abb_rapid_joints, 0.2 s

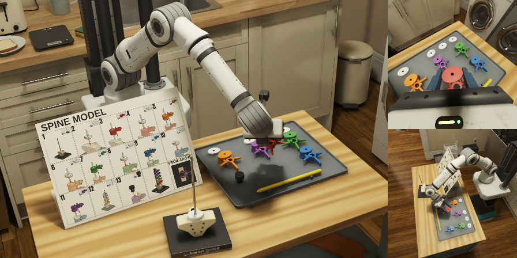R joints -18 45 80 -141 -83 -142, 549 308 957, -51 48 -72, 60 80 11, 48. Torso joints 464. Base. Camera 1769 -372 1893, -79 29 -54, 38 92 -6
MoveAbsJ [-18.4,44.5,79.6,-141.5,-82.5,-141.9], vmax, fine, tool0;
g_MoveTo 47.8;
Set_torso [464.4];
Set_base [0.0,0.0,0.0];

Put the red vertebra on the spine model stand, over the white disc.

MoveAbsJ [-15.0,38.0,88.7,-133.1,-74.6,-141.4], vmax, fine, tool0;
g_MoveTo 38.3;
